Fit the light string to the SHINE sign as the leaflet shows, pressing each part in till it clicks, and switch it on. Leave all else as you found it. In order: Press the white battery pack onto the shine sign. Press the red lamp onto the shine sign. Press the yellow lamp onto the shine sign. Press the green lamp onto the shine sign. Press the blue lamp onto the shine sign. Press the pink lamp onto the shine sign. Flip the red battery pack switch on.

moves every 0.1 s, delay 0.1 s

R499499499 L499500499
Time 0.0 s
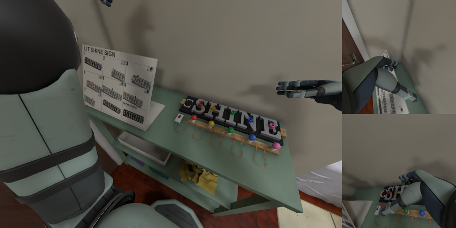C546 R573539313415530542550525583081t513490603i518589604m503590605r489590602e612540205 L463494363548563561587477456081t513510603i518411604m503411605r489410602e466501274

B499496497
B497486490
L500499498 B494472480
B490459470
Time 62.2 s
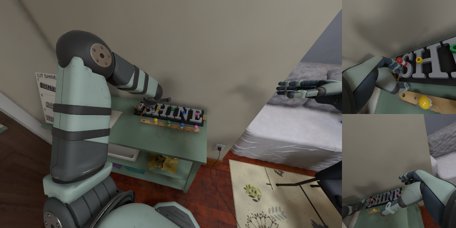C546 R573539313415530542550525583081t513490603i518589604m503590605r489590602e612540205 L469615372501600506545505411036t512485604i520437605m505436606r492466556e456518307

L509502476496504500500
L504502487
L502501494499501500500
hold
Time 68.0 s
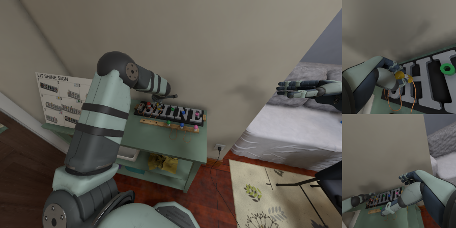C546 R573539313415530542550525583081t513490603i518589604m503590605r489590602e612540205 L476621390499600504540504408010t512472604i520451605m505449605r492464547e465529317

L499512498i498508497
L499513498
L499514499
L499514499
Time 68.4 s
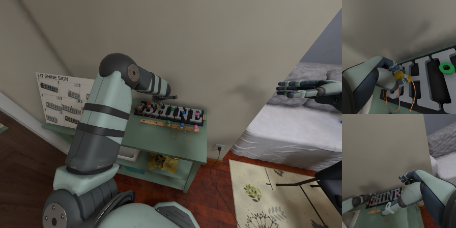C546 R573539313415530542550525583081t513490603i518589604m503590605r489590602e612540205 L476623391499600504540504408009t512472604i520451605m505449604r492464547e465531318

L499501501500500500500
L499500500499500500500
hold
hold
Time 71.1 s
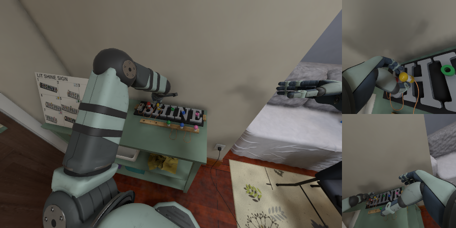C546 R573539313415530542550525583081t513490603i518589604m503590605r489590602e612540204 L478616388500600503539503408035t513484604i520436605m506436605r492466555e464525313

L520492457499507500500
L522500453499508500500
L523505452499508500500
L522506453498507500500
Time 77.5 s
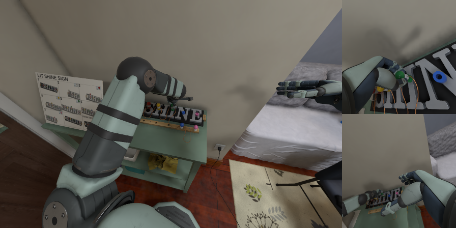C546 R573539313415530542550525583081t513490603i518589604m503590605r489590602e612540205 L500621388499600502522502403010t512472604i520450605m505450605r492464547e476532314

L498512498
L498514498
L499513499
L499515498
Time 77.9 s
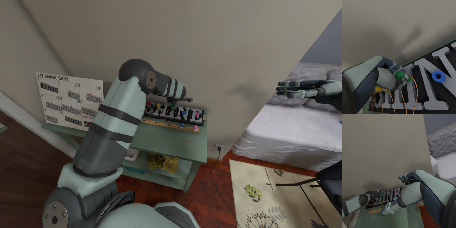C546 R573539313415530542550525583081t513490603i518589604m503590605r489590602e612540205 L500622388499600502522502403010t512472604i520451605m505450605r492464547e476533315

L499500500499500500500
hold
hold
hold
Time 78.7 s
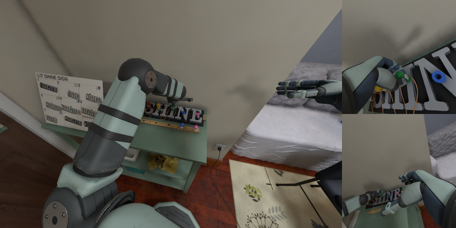C546 R573539313415530542550525583081t513490603i518589604m503590605r489590602e612540205 L500622388499600501522501402010t512473604i520451605m505450605r492464547e476532315

L499500498t500501500i499500500m500499500
Li499500500
Lt500501500i499500500
Lt500501500i500499500m500499500
Lt500503500i500497500m500497500
Lt500507500i500493500m500492500r500501502
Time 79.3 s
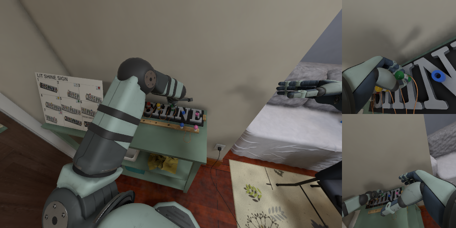C546 R573539313415530542550525583081t513490603i518589604m503590605r489590602e612540204 L500622387499600501522501402014t512475604i520448605m504448605r492464547e476532314

Lt500510500i500488499m500487499r500502505
Li500491500m501491500r500502506
L498499500t500504500m501496500
Lr500500504
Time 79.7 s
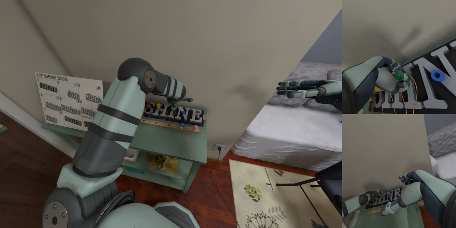C546 R573539313415530542550525583081t513490603i518589604m503590605r489590602e612540204 L500622387499600501522501402035t512484604i520437605m505436605r492466552e476532314

hold
hold
L499498499r500500501
hold
L499496499
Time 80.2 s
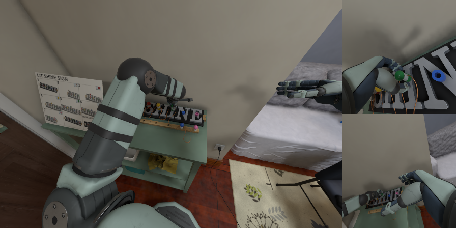C546 R573539313415530542550525583081t513490603i518589604m503590605r489590602e612540204 L499622387499600501522501402035t512484604i520437605m505437605r492466555e476532314

L499487499
L500477496
L506477482500503500500
L512484465499505500500
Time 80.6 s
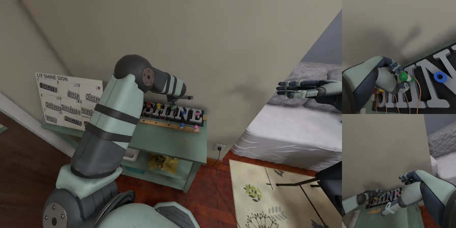C546 R573539313415530542550525583081t513490603i518589604m503590605r489590602e612540204 L500616386499600501521501402035t512484604i520437605m505437605r492466555e475527311

L515494454499507500500
L517501449499507500500
L517506449499507500500
L516506452499507499500
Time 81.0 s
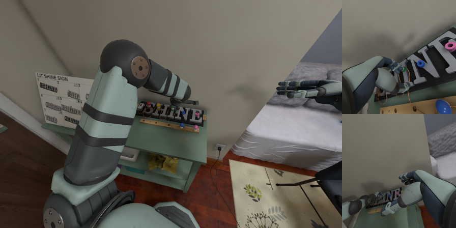C546 R573539313415530542550525583081t513490603i518589604m503590605r489590602e612540205 L506614370499600500513500401035t512484604i520437605m505437605r492466555e475520305

L512504463499506499500
L508502473500504500500
L504502486500502500500
L501501493
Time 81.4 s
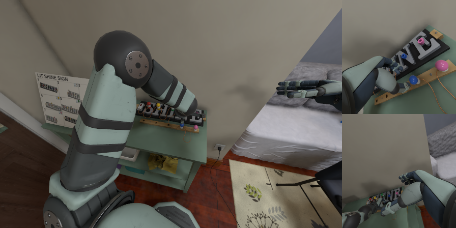C546 R573539313415530542550525583081t513490603i518589604m503590605r489590602e612540205 L512616353500600500504500400035t512484604i520437605m505437605r492466555e478516298

hold
hold
hold
hold
hold
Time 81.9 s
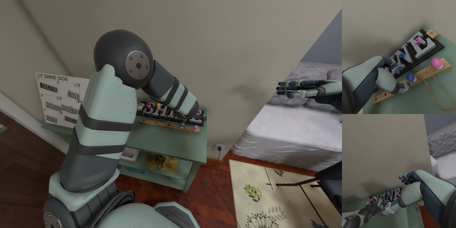C546 R573539313415530542550525583081t513490603i518589604m503590605r489590602e612540205 L512616352500600499504499400035t512484604i520437605m505437605r492466555e478516298

L499506500
L499514501t500499500i500502500m500501500
L500519501t501495500m500502500
L500519501t500499500i500501500m500501500
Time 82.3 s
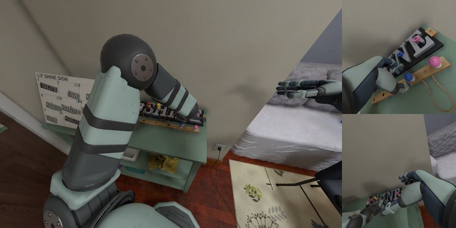C546 R573539313415530542550525583081t513490603i518589604m503590605r489590602e612540205 L513621353500600499504499400033t512483604i520438605m505437605r492466555e480519301

L499516500
L498513500t501494499i500504499m500503499r500500499
L499507499t500500501i500501500m500501500r500500501
L499502499t500498500i500501500m500501500r500500501
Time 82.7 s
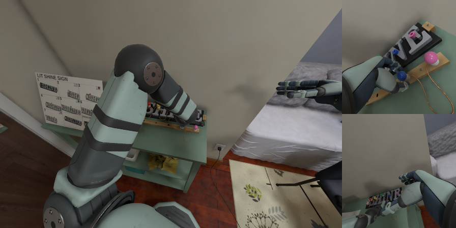C546 R573539313415530542550525583081t513490603i518589604m503590605r489590602e612540205 L512627353500600499504499400027t513480604i520440605m505440605r492466555e482523303

Lt501491498i500505499m500505499r500500499
Lt500499500i500502500m500502500r500500499
Lt500498501i500503501m500504501
Lt499500501i500502501m500503501r500500501
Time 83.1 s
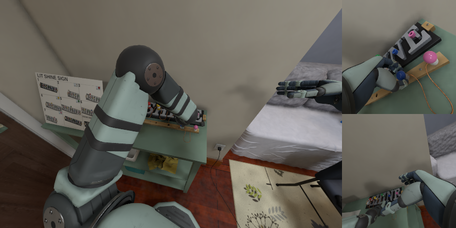C546 R573539313415530542550525583081t513490603i518589604m503590605r489590602e612540205 L513627353500600499504499400022t513476604i520443605m505442604r492466555e482523303

Lt500497500i500504500m500504500
Lt500496500i500506500m500505500
Lt500496500i500505500m500505500
Lt500501500m500505500
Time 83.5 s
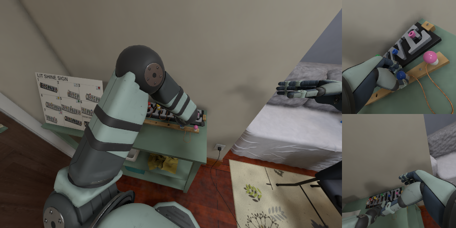C546 R573539313415530542550525583081t513490603i518589604m503590605r489590602e612540205 L513627353500600499504499400016t513475605i520447606m505447606r492466556e482523303

Lt500494498i500503499m500502499r500500499
Lt501485495i499506497m500505497r500500497
Lt502477491i499509496m499508495
Lt502479493
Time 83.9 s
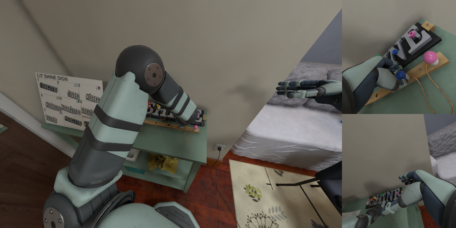C546 R573539313415530542550525583081t513490603i518589604m503590605r489590602e612540205 L513627353500600499504499400013t513474604i520448605m506448605r492466554e482523303

L499495500i498510497m499509496r500500498
L499490501t502482493r500500498
L500483506r500500498
L501478513r500500498
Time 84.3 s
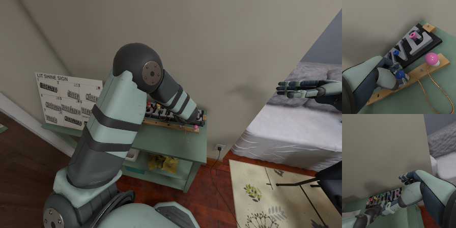C546 R573539313415530542550525583081t513490603i518589604m503590605r489590602e612540205 L513623354500600499504499400011t513472604i520448605m504448605r492466551e480521302

L503478524
L504481533r500499498
L505487539
L506492538
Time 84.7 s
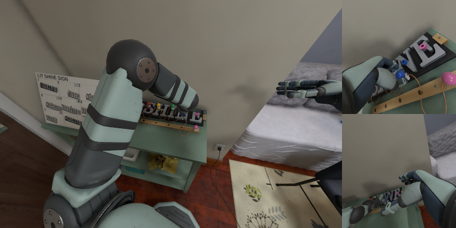C546 R573539313415530542550525583081t513490603i518589604m503590605r489590602e612540205 L514616365500600499504499400011t513472604i520448605m504448605r492466549e479520303

L505497533i498511496r500499498
L503499525
L501500517
L500500510
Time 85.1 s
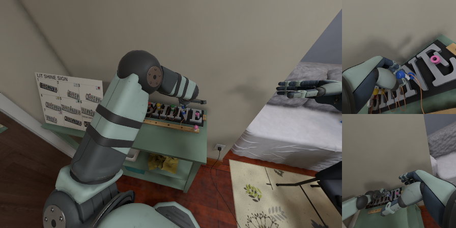C546 R573539313415530542550525583081t513490603i518589604m503590605r489590602e612540204 L517615377500600499504499400011t513472604i519448605m504448605r492464547e480526307

hold
L499501501
hold
L499501500
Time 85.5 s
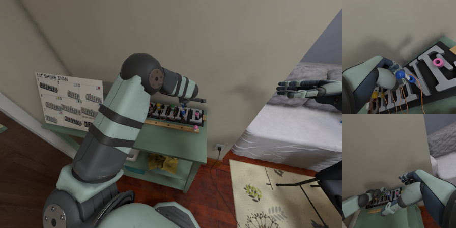C546 R573539313415530542550525583081t513490603i518589604m503590605r489590602e612540204 L517616379500600499504499400011t513472604i519448605m504448605r492464547e481528308

hold
L499500499
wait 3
L498502499502500499500t501483494r500499500
L498504498503500498500
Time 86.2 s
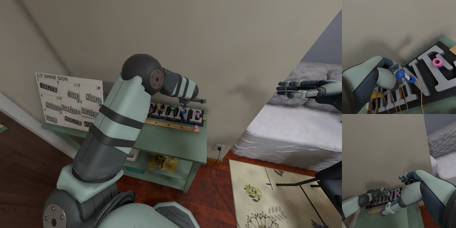C546 R573539313415530542550525583081t513490603i518589604m503590605r489590602e612540204 L517616379500600500504500400011t513472604i519448605m504448605r492464547e481528308

L498505498
L498504499501500500500
L498505500
L499506500
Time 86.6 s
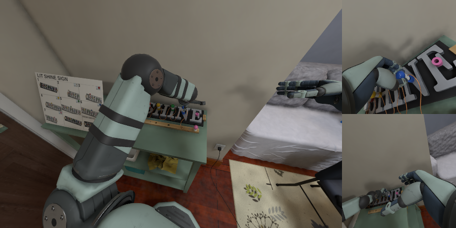C546 R573539313415530542550525583081t513490603i518589604m503590605r489590602e612540204 L517618379501600502504502400011t513472604i519448605m504448605r492464547e481528309

L499506499
L499505499
L498506499
L498508499
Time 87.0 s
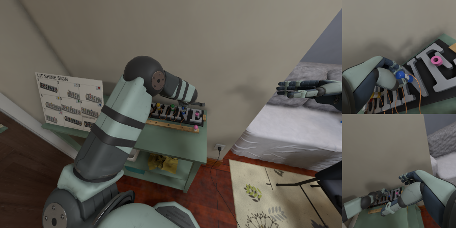C546 R573539313415530542550525583081t513490603i518589604m503590605r489590602e612540205 L517620379501600503504503400011t513472604i519449605m504449604r492464547e482529310

L499510499
L499510499
L498511498
L498513498
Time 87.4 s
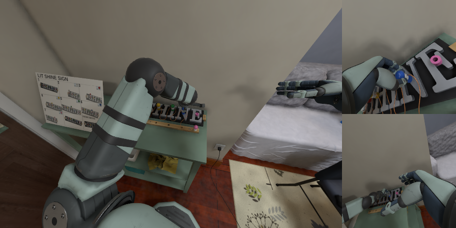C546 R573539313415530542550525583081t513490603i518589604m503590605r489590602e612540205 L517621380501600504504504400010t512472604i519449605m504449604r492464547e482531311

L498514498
L499513498
L499514498t503482493i499509497
L499500501500500500500
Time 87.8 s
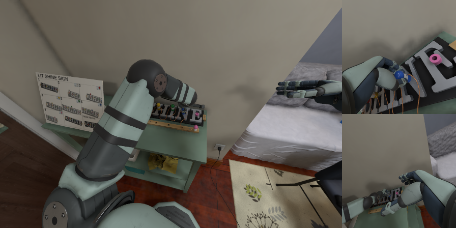C546 R573539313415530542550525583081t513490603i518589604m503590605r489590602e612540206 L517623380501600504504504400010t512472604i519450605m504449604r492464547e483532312

L499500499499500500500
hold
hold
L499501499
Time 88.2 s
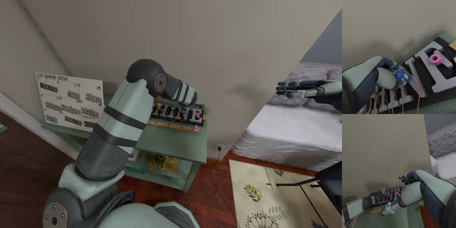C546 R573539313415530542550526583081t513490603i518589604m503590605r489590602e612539205 L517622380501600503504503400010t512472604i519450605m504449604r492464547e482531310

hold
L499500500
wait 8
L499500499t501489496i499505498m500505498
Lt500498500i500501500m500501500
L499500498499500500500t500501500i500499500m500499500
hold
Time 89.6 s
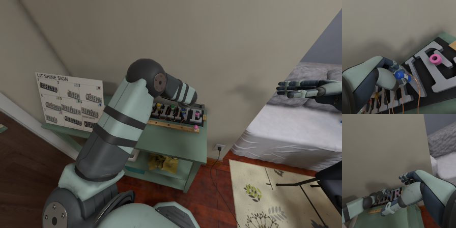C546 R573539313415530542550525583081t513490603i518589604m503590605r489590602e612540205 L517622379501600503504503400012t512473604i520449605m504449605r492464547e482531310

Lt500501500i500499500m500499500
Lt500501500m500499500
Lt500504500i500496500m500496500
L498500499t500508500i500491500m500491500r500501503
Lt501510501i500489500m501488500r500501504
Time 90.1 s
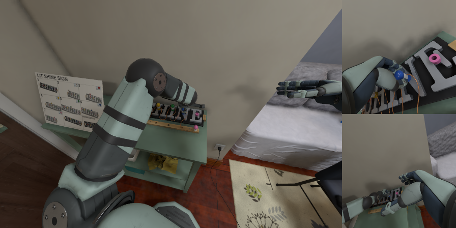C546 R573539313415530542550525583081t513490603i518589604m503590605r489590602e612540204 L517622379501600502504502400016t512474604i520446605m504446605r492464547e482531310

Li500493500m501493500r500501504
Lm501498500r500501504
Lr500501504
Lr500501504
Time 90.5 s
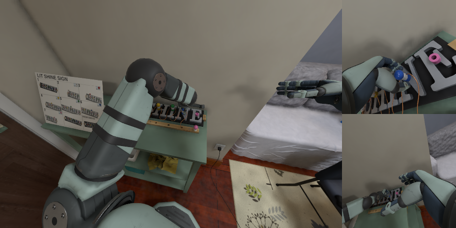C546 R573539313415530542550525583081t513490603i518589604m503590605r489590602e612540204 L517622379501600502504502400035t513484605i520437605m505436605r492465552e482531310

hold
L499498500
hold
L499494499
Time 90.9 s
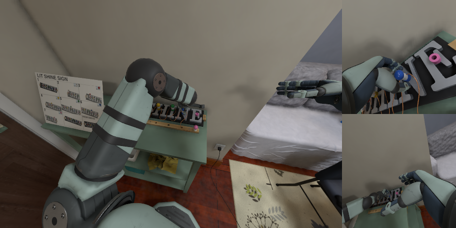C546 R573539313415530542550525583081t513490603i518589604m503590605r489590602e612540204 L517622379501600502504502400035t513485605i520437605m505437605r492466555e482531310

L499485499
L501478494500501500500
L507478480500503500500
L514485466499505500500
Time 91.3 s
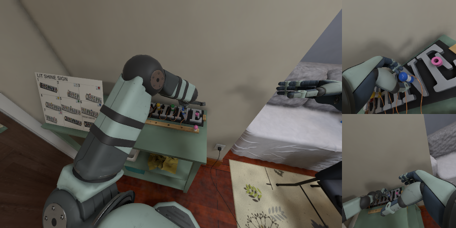C546 R573539313415530542550525583081t513490603i518589604m503590605r489590602e612540204 L517617378501600502504502400035t513485605i520437605m505437605r492466556e481528308

L519495457499506500500
L521503454499506501500
L521506455499506501500
L517505461499505500500
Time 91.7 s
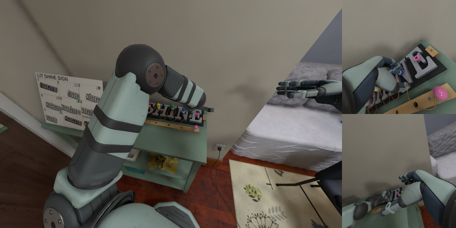C546 R573539313415530542550525583081t513490603i518589604m503590605r489590602e612540205 L525614362501600501496501400035t513485605i520437605m505437605r492466556e483521301

L512503470499504500500
L507502480499503500500
L503501490
L501500495
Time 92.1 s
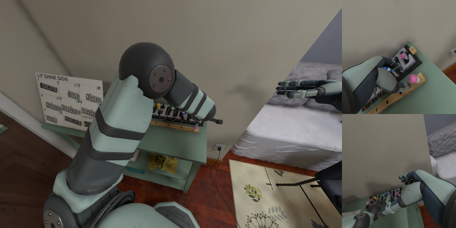C546 R573539313415530542550525583081t513490603i518589604m503590605r489590602e612539205 L531616349500600500490500401035t513485605i520437605m505437605r492466556e487520295

hold
hold
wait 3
L498499501
hold
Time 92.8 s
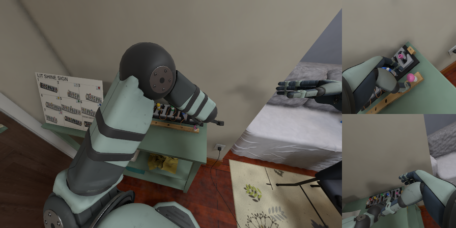C546 R573539313415530542550525583081t513490603i518589604m503590605r489590602e612539205 L531616348500600500489500401035t513485605i520437605m505437605r492466556e487519295

hold
hold
L499506500
L500514500t500499500i500501500m500501501
L500519500t500496499m500501500
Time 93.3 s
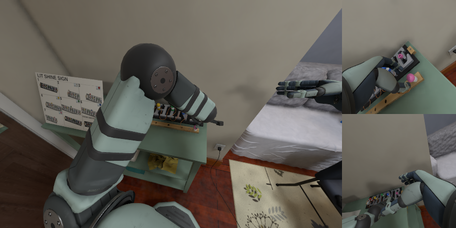C546 R573539313415530542550525583081t513490603i518589604m503590605r489590602e612540205 L532619349500600500490500401035t513484605i520437605m505437605r492466556e488521296

L500520501t500490498i500504499m500503499r500500498
L500517500t500498500i500502500m500503500r500501500
L499513500t500498500m500502500r500501500
L498507499t501491498i500505499m500505499r500500499
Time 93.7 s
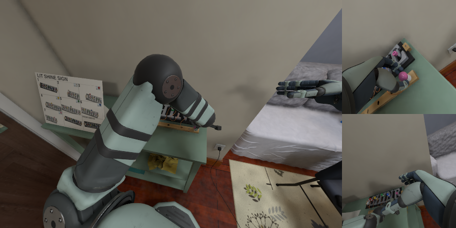C546 R573539313415530542550525583081t513490603i518589604m503590605r489590602e612539205 L532626349500600500490500401028t513479604i520439605m505440605r492467555e491525298

Lt500501500i500499500m500499500r500499500
Lt500504501i500500501m500500501
Lt499503501i500499501m500500501r500500501
Lt500498500i500504500m500504500
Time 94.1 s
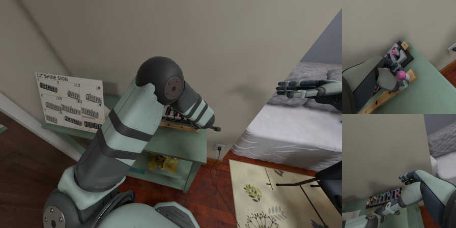C546 R573539313415530542550525583081t513490603i518589604m503590605r489590602e612539205 L532627349500600500490500401027t513479604i520440606m505441605r492466555e491526299

Lt500496500i500506500m500505500
Lt500496500m500505500
Lt500497500i500505500m500505500
Lt500497500i500506500m500505500
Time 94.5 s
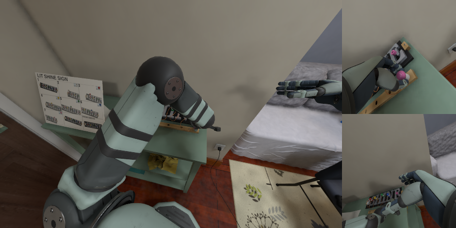C546 R573539313415530542550525583081t513490603i518589604m503590605r489590602e612539205 L532627349500600500490500401017t513475604i520446606m505446605r492466555e491526299

Lt500501500i500506500m500505500
Lt500497499i500502499m500501499
Lt501487497i499504498m500504498r500500498
Lt502479493i498507497m500507496
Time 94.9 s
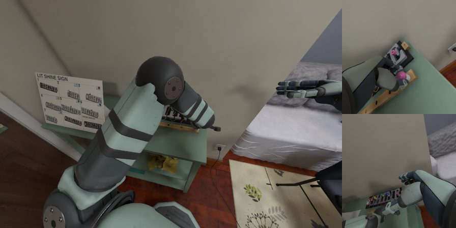C546 R573539313415530542550525583081t513490603i518589604m503590605r489590602e612539205 L532627349500600500490500401014t513475604i520448605m505449605r492466555e491526299

L499499500t502479492i498509496m500508496r500500497
L499495500t502480492i498511496m499510495
L499490501t502481493m499510496r500500498
L500483506t502482493i498512496r500500498
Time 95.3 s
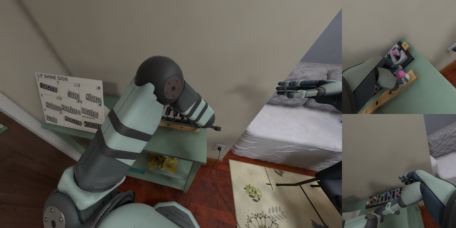C546 R573539313415530542550525583081t513490603i518589604m503590605r489590602e612539205 L532626349500600500490500401011t513472604i520448605m505449605r492466552e491526299

L502478514r500500498
L505478525
L507481534r500500498
L508488539
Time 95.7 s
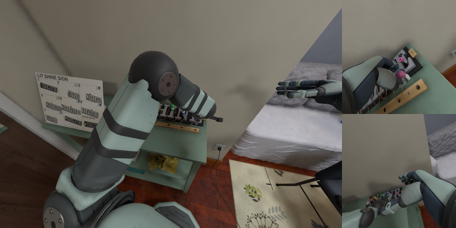C546 R573539313415530542550525583081t513490603i518589604m503590605r489590602e612539205 L534617357500600500489500401011t513472604i519448605m505450605r492466550e489524299

L508493540
L507497534r500499498
L505498526
L503499516
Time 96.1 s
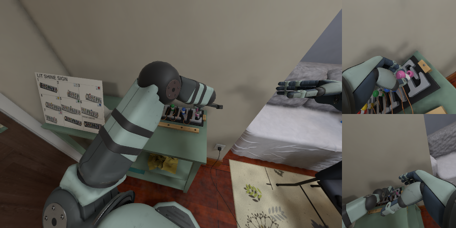C546 R573539313415530542550526583081t513490603i518589604m503590605r489590602e612539204 L537615372500600500489500401011t513472604i519448605m505450605r492466548e490530303

L501500510
L500501504t501481493r500499500
hold
L499501499
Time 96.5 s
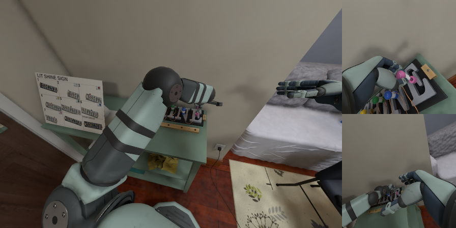C546 R573539313415530542550525583081t513490603i518589604m503590605r489590602e612540204 L538615376500600500489500401011t513472604i519448605m505450605r492465547e491533306

hold
hold
hold
L498501500
L498503499
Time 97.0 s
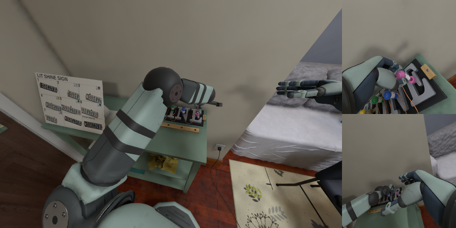C546 R573539313415530542550525583081t513490603i518589604m503590605r489590602e612540204 L538616376500600500489500401011t513472604i519448605m505449605r492464547e492534306

L497505499
L498505499
L498504499
L499504499
